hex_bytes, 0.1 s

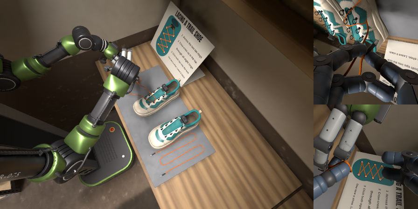R -141 535 475, -12 36 92, 19 -91 38, 40, tips 0 -29 129, 12 28 131, -12 28 131. L -140 605 481, 71 59 -39, 15 42 90, 0, tips 0 8 145, 12 -7 145, -12 21 97. Base. Camera 800, 0 91 41, 100 0 0

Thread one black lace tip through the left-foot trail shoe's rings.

8028007E98047ED7FBAEF800800800800800800800800800800800800800800800FFF800800800800800800800800800800800800
